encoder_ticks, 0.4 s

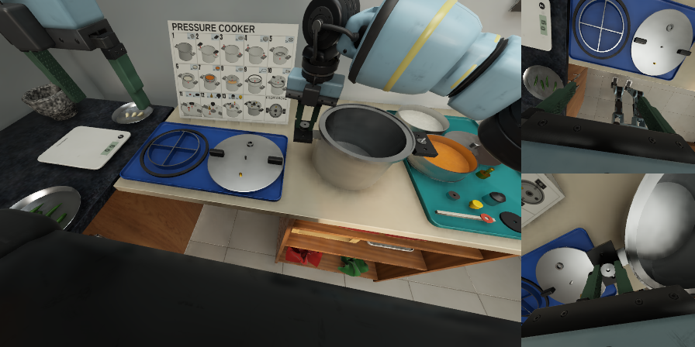R joints 124 10 -88 69 -83 96 70, 570 -34 134, 1 0 -100, -18 -98 0, 23. L joints 148 60 -89 112 117 -110 57, 399 304 270, 0 0 -100, 0 -100 0, 110. Torso joints 422. Base. Camera 179 13 421, 59 11 -80, 18 -98 0
3457,2166,1041,2839,1098,3137,2846,23,3727,2732,1036,3319,3380,792,2693,110,422,0,0,2048

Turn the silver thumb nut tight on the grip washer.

3471,2167,1011,2837,1124,3115,3299,17,3725,2732,1035,3319,3379,793,2692,110,423,0,0,2048
